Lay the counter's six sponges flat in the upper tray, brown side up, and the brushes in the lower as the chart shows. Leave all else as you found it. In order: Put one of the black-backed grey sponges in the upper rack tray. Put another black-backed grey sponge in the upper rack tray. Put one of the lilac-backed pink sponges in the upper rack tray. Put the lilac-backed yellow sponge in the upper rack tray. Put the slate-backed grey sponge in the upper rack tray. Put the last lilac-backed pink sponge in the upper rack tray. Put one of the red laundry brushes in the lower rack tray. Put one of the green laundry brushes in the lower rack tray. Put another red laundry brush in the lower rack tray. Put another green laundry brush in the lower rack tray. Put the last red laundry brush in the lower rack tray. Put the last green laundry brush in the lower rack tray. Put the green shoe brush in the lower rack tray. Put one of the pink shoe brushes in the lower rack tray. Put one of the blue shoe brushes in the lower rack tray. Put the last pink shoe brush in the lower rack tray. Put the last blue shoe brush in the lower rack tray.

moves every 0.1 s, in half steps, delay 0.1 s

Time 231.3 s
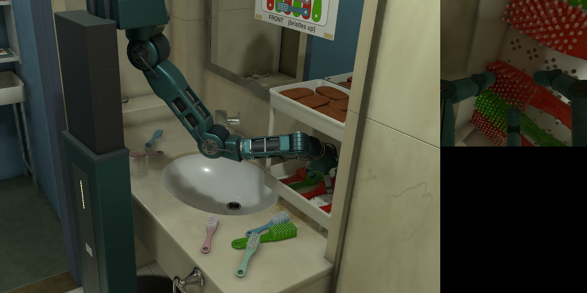C526 R600695589531590532417542462058t500464652i532519652m466520652e504658583

R501498498506498509500m494504501
R501496498508498508500m496502501
R499494496508498506500
R499494496508498506500m499500501
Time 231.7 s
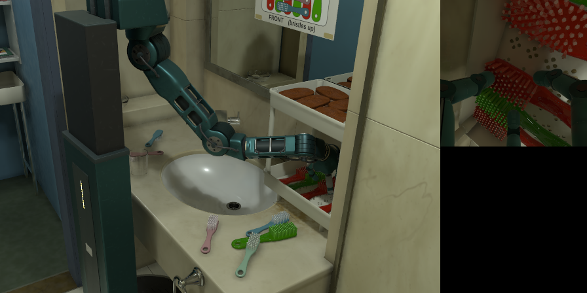C526 R600695588524589537416539462062t500464652i532519652m461522653e508655580

R499492496508496508500m502499500
R498492499508496508500m504498500
R494494502506498507500m506496499
R492496508
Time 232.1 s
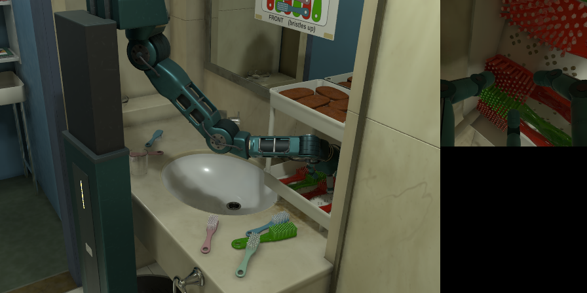C526 R599693588518588543415536463061t500464652i532519652m463521653e511651578

R492498515501500502500
R490500517m502499500
R491498513
hold
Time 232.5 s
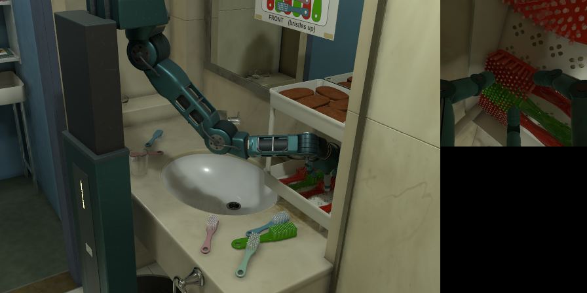C526 R597693591517588544414535463058t500464652i532519652m467519652e510653579

R498494501501500498500
R501484498502500491500
R501476496503500487500
R497472497505500482500
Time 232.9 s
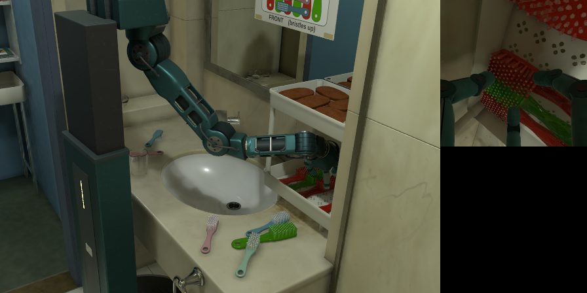C526 R597691591521587544416539463057t500464652i532519652m468518652e508654579

R495478497504500484500
R498488499502500491500
hold
hold
